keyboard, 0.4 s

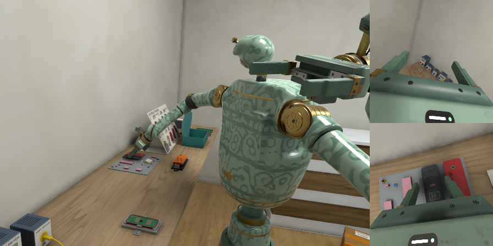R -285 571 1433, -62 77 15, 24 1 97, 64. L 144 14 380, -94 7 -34, -34 -16 93, 110. Base. Camera 608, 2 24 97, 100 -6 0

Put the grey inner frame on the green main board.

R> a1 f9
